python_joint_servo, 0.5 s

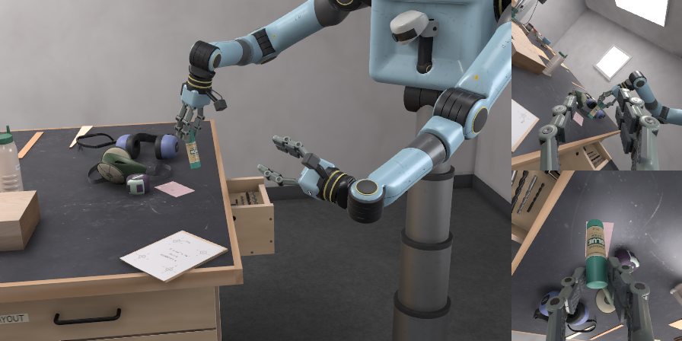R joints -2 61 107 45 -97 106, 374 -546 166, 7 -27 -96, 100 -3 8, 28. L joints 45 -11 29 96 -83 115, 573 -108 247, 1 -98 21, -74 13 66, 52. Torso joints 630. Camera 1586 677 685, -73 -59 -34, -62 78 -2
right.servo_j([-0.028, 1.060, 1.876, 0.785, -1.687, 1.848])
right.gripper.move(0.028)
left.servo_j([0.780, -0.197, 0.507, 1.684, -1.446, 2.006])
left.gripper.move(0.052)
torso.move(0.630)

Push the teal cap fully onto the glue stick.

right.servo_j([-0.199, 1.043, 1.770, 0.474, -1.626, 1.887])
right.gripper.move(0.000)
left.servo_j([0.782, -0.197, 0.502, 1.685, -1.446, 2.004])
